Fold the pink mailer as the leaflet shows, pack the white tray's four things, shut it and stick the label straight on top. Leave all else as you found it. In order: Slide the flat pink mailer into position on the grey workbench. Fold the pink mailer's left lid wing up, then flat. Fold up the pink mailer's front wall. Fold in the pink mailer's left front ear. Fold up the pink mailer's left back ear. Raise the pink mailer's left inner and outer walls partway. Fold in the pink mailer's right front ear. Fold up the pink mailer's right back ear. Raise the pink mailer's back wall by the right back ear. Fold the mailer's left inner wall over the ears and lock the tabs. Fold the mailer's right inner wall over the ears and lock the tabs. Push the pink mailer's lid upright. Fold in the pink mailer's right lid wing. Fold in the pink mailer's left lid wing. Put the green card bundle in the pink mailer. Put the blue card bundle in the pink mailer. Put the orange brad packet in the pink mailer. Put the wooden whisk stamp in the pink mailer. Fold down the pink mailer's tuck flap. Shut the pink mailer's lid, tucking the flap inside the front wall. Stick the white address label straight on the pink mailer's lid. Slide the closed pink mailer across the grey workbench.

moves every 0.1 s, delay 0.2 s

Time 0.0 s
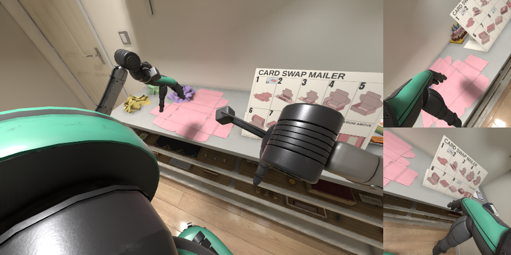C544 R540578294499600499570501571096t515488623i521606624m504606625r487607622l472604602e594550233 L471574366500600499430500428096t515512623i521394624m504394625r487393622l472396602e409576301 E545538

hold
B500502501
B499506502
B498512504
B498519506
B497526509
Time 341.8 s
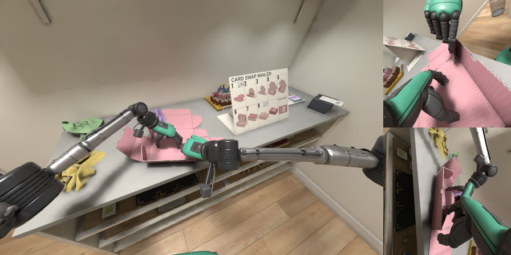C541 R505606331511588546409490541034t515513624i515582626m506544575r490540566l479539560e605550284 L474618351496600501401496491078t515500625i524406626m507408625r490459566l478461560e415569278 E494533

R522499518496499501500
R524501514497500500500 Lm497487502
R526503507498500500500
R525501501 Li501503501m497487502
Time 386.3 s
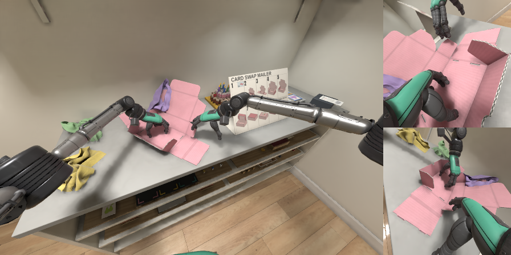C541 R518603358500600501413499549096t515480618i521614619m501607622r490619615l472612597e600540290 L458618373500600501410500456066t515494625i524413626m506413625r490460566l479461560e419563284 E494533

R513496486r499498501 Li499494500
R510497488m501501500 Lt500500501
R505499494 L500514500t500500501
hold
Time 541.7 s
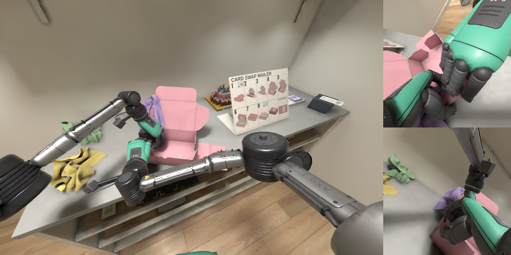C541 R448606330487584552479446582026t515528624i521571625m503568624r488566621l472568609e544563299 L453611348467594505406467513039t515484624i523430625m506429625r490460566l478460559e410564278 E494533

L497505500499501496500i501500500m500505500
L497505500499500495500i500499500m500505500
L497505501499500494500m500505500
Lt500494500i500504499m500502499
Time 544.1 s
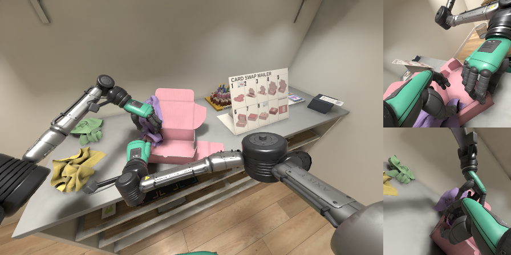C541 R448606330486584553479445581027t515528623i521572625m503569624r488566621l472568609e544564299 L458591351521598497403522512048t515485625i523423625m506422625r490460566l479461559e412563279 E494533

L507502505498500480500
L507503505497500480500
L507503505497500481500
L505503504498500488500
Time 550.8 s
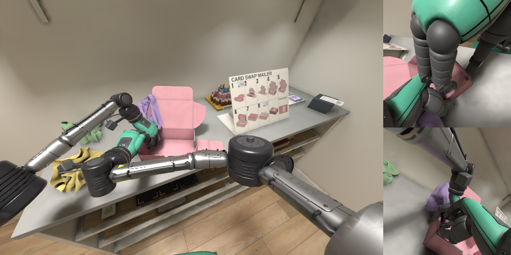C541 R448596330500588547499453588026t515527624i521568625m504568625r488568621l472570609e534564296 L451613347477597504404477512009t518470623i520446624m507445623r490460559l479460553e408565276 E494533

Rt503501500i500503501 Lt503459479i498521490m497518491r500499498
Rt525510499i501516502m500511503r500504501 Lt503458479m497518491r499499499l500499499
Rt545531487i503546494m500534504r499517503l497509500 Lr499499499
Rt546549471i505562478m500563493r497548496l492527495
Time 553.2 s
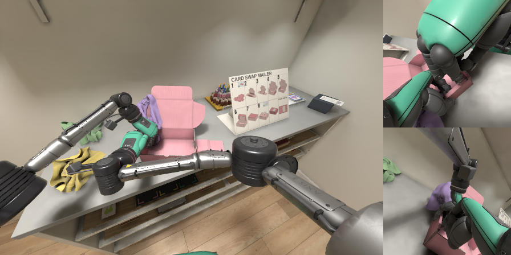C541 R449599332498588547496453588000t521544581i517548625m506544574r490540567l478539560e537565296 L451612347477597504403477512006t518469624i524448626m507448624r490457556l478458551e408566275 E494533

R500501500
R501503503
R502506505
R501507504
R501507502
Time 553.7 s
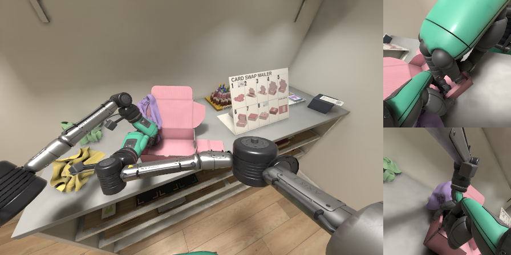C541 R450600333498588547496453588000t521544581i517548625m506544574r490540567l478539560e538565296 L451612347477597504403477512006t518469624i524448626m507448624r490457556l478458551e408566276 E494533

R500506500
R500505500
R500505500i500499500e501506497
hold
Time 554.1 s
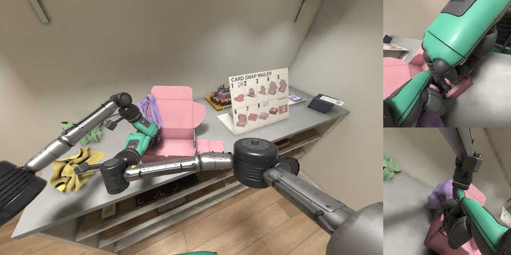C541 R450602334497588547496452588000t521544581i517549625m506544574r490540567l478539560e538566296 L451612347477597504403477512006t518469624i524448626m507448624r490457556l478458551e408566276 E494533

Ri500498499
Ri501497499
hold
R500507501i501494498
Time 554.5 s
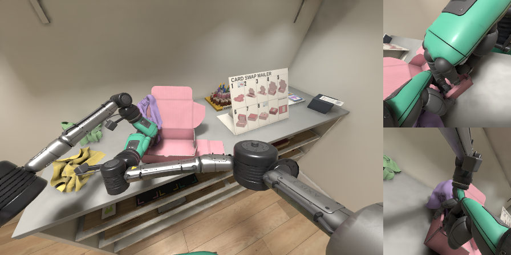C541 R450602334497588548496452588000t521544581i517550625m506544574r490540567l478539560e538567296 L451612348477597504403477512006t518469624i524448626m507448624r490457556l478458551e408566276 E494533

R500510501i500497499
R500511500i500496499
R500512500
R500512502
hold
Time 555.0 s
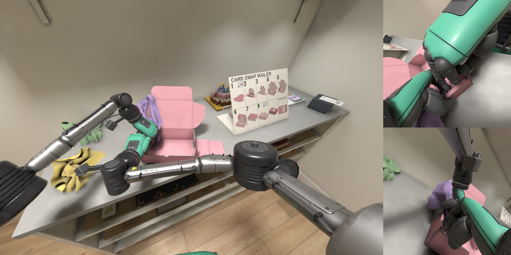C541 R450603334497587548496452587000t521544581i517550625m506544574r490540567l478539560e538568296 L451613348477597504403477512006t518469624i524448626m507448624r490457556l478458551e408566276 E494533

hold
L499502500t502459480i495520490m498518490
L499503500t501466486i496517493m498515493
Lt500472490i497514494m499512494
Lt500475492i500512495m499510495
Lt500477493i501511496m498509496
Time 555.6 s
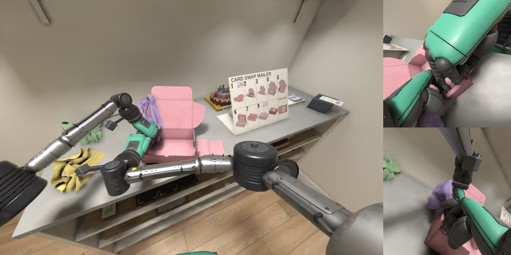C541 R450603334497587549496451587000t521544581i517550625m506544574r490540567l478539560e538568296 L451613348477597504403477512007t517470624i520448626m507448625r490457556l478458551e408566276 E494533

Ri501495498 Lt499479494i498509496m497508496
L499503501499500501500t499480495i497509497m498507497
Ri501494498 Lt499481495i498508497m498506497
Ri501494498 Lt499482495
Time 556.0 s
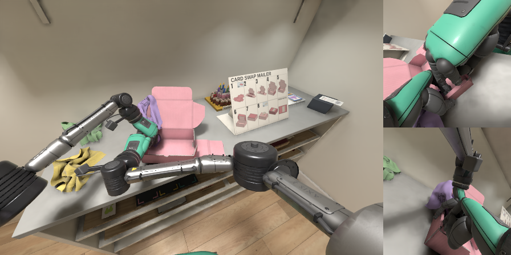C541 R449603334497587549496451587000t521544581i517549625m506544574r490540567l478539560e538568296 L451612348477597504403477512007t518471625i524448626m507449625r490457556l478458551e408566276 E494533

R500512501 L498504501t499483495
R500513501 Li498508497
R500515501 Lm500505498
R501517501 Lt498484496
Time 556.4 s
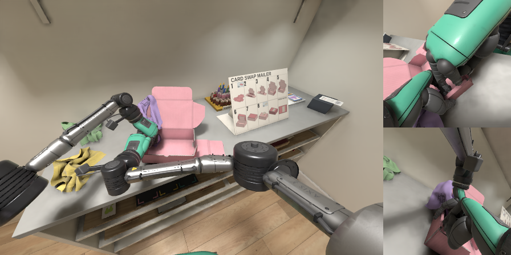C541 R449603334497587549496451587000t521544581i517549625m506544574r490540567l478539560e538568296 L451612348477597504404476512007t518471625i524448626m506449625r490457556l478458551e408566276 E494533

R501518502i501493498e501510496
R501518502
hold
hold
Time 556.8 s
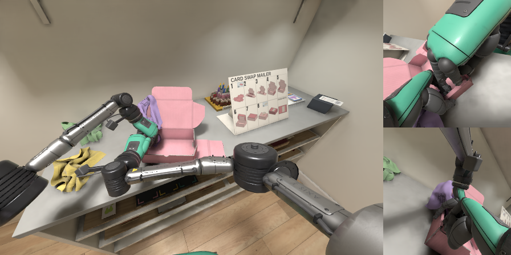C541 R449602334496587549496451587000t521544581i517552626m506544574r490540567l478539560e538569295 L451612348477597504404476512008t517471625i524448626m507449625r490457556l478458551e408566277 E494533

R500514504i502489496
R500509503
R500505503i502488495
R499502502
R499502501
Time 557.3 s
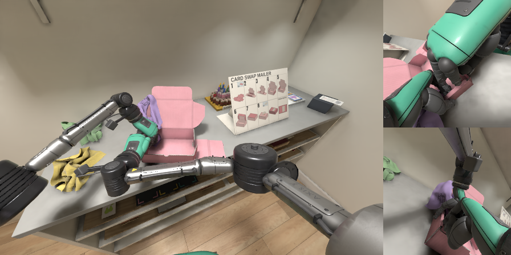C541 R450602334497587549496451587000t521544581i517551625m506544574r490540567l478539560e538569295 L451612348477597503404476512008t517471625i524448626m507449625r490457556l478458551e408565276 E494533

Ri501492497
hold
Ri501492497
Ri502491497 L499503500i498507498
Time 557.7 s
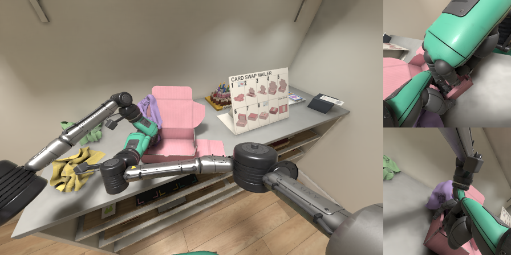C541 R450602334497588548496452588000t521544581i517548624m506544574r490540567l478539560e538569295 L451612347477597503404476512008t518471625i524448626m507449625r490457556l478458551e408565276 E494533

Ri502490496 L500502500t498488497i499503499m499501499r500501502l500501501
L501501500t498493498i500496499m500494499r500501503l501501503
Lt498497499i500492500m500490500r500502508l501503506
Lt497497499i501488501m500490501r500501505l501502507
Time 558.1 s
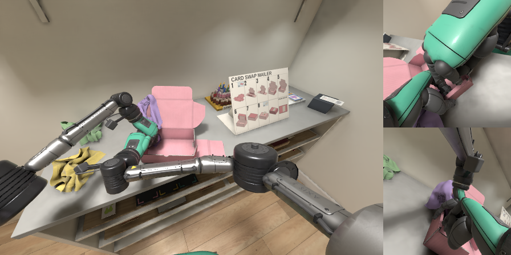C541 R450602334498588548496452588000t521544580i518545624m506544574r490540567l478539560e538569295 L451612347476597503404476512010t517471625i524446626m506447625r490458557l478459552e408565276 E494533

Ri501493497 Lt497497499i500493499
Lt497496499i499497498m500498500r500500502l500500502
Ri500494498 L501500501l500500501
Ri500496498 Lt497495499r500500502
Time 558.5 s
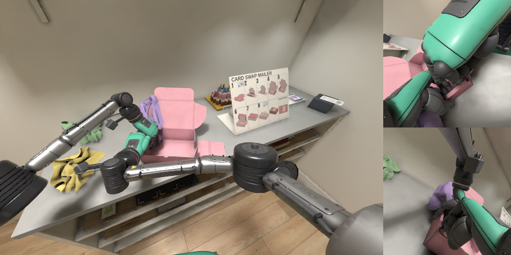C541 R450602334498588548496452588000t521544580i519544623m506544574r490540567l478539560e538569295 L452612347476597503404476512020t516471625i524436625m506437625r490459563l479461559e408565276 E494533

Ri500495498 Lt499494498i500499500r500501502
R500506499i500497498 L501500501t500489497i500502500m500504499r500501500l500500499
R501509499 Lt501483495i499506499m500507497r500500497l501500497
R501511500 Lt502476492i499509498m499511496
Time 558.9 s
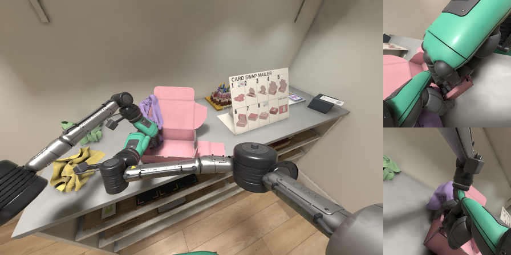C541 R450602334497588548496452588000t521544580i518545624m506544574r490540567l478539560e538569295 L452612347476597503404476512019t516470625i523436625m506437625r490460565l479461559e409565276 E494533

R501512500 Lt502477492r500500497l501499497
R500512500i500497499 Lt502483494m499507497r500500497l501499497
Lt501488496i500502499m500505498
Ri500497499 Lt501491498i500499500m500503499r500500497l500500498
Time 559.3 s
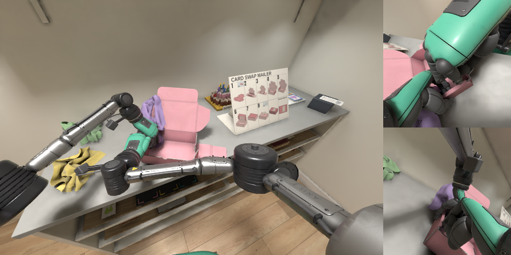C541 R450602334497587548496451587000t521544580i517546624m506544574r490540567l478539560e538569295 L451612347476597503404476512009t515465624i523441624m506441624r490459561l479460555e409565276 E494533

R500512502i500498499 Lt501494498m500502499l500500498
Lt501496499i500498501m500501500r500499498l500499498
R500514502 Lt501496499l500499500
R500515502i500497498 Lt500497500i501498501m500501500r499499501l500500501
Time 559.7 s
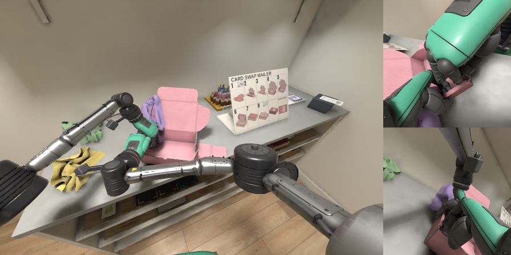C541 R450602334497587549496451587000t521544580i517547624m506544574r490540567l478539560e538569295 L452612347476597503404476512012t515467624i523439624m506440625r490459558l479460553e409565276 E494533

R501517502 Lr500500503l500500502
R501518502 Lr500500503l500501503
Lr500500503
Ri500497498 Lr500501503l501501502
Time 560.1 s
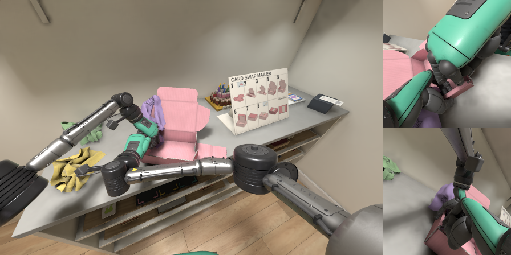C541 R450603334496587549496451587000t521544580i517547624m506544574r490540567l478539560e538570295 L452612347476597503404476512015t514468625i524437625m506439626r490459560l478460555e408566277 E494533

Ri500498499 Lt501496499l501500502
hold
Ri500499499 Lr500500501l500500501
Lt501493498i500502500m500503499
Ri499500499 L500501502500502500500t502480493i499508497m500509496r500500499
Ri499500499 L500502503500504499500t504466485i497515494m499515492r500499498l500499498
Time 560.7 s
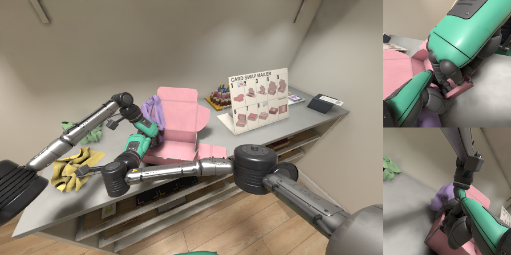C541 R450603334496587549496451587000t521544580i517548624m506544574r490540567l478539560e538570295 L452612347476597503404476512015t515469625i524437625m506439625r490460564l479461558e408566277 E494533

Ri499501500 L501502503499505499500t506457477i497518492m499520489r500500497
Ri499501500 L501502503499505499500r500500497l501499498
Ri499501500 L502502503r500500497l501499498
Ri499501500 L502502503500501499500r500500497l500499498
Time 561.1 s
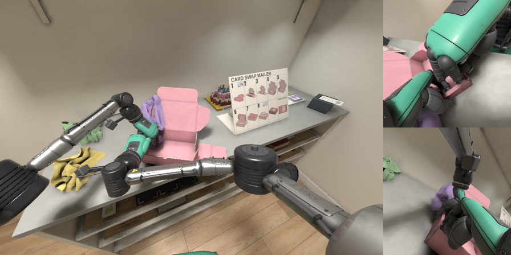C541 R450603334496587549496451587000t521544580i517549625m506544574r490540567l478539560e538570295 L452612348477597504404477517007t515465624i523443623m503443624r490459561l479460556e410565278 E494533

Ri499502500 Lt506459477l500500498
Ri499502500 Lm503517491r500499498l500500498
Ri499502500
Ri499502500
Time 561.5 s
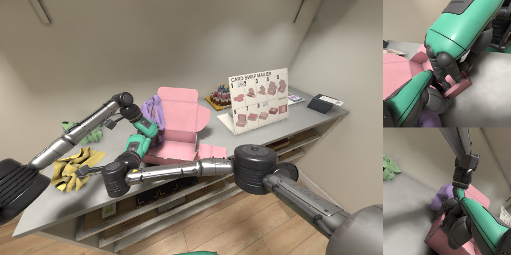C541 R450603333497587549496451587000t521544580i517549625m506544574r490540567l478539560e538570295 L452612348478597505404478519006t515465624i523443623m502444624r490459558l479459553e410565278 E494533

Ri499503500 Lt505458477i497516494r499499499l500499499
hold
Ri499503500 L502502502499500499500t504461480i497514494m499516491r499499499l500499499
R500517505i499503500 L501498501498500496500t502467486i497510496m500513494r500499499e497497499
Ri499504500 L500495499498501493500t501472489i497508497m498510495
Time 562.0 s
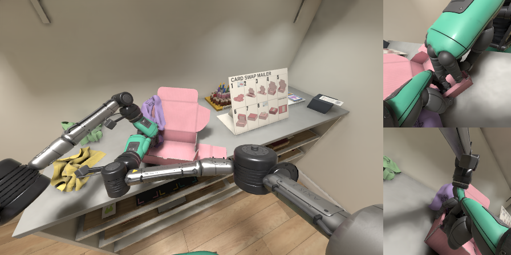C541 R450603333496587549496451587000t521544580i517549625m506544574r490540567l478539560e538570295 L452612348478598505404478518006t517465624i525444624m506444624r490458556l478458552e409565278 E494533

L498494499497501489500t501476491i498505498m496508496
L497494501497500486500t502479493i499505499m497508497
L497495502497500485500t502481494i499504499m499507498
Ri499504500 L497496502497500487500t502482494
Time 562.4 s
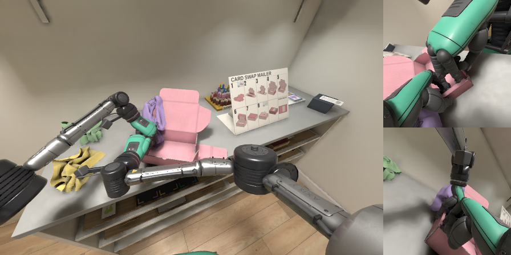C541 R450603333496587549496451587000t521544580i517550625m506544574r490540567l478539560e538570295 L452611347490600502402490519007t514465625i523443624m507444625r490457556l478458551e408566276 E494533

L498497501498500492500t502483494
Ri499504500 Lt502483495
Lt502484495
Li500504499m500507497
